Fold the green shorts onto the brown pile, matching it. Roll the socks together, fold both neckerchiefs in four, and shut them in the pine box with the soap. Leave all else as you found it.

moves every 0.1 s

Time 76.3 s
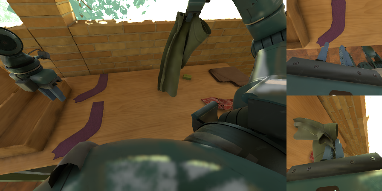C548 R544518384519571568519429568008e591523328 L410572316500600500599500487032e378524248 E470548

B488503425
B488503430
B490503436
B491502445
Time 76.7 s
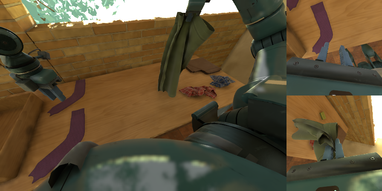C548 R544517384519571568519429568008e591524328 L410572316500600500599500487032e378524248 E470548

B493501454
B494501464
B496501474
B498501486
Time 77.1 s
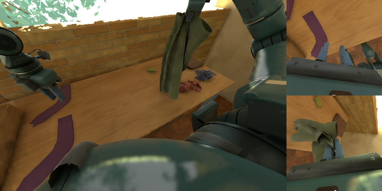C548 R544518384519571568519429568008e591524328 L410572316500600500599500487032e378524248 E470548

hold
hold
hold
hold
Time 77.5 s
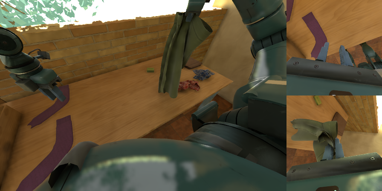C548 R544517384519571568519429568008e591523328 L410572316500600500599500487032e378524248 E470548

hold
E504499
E522495
E551488
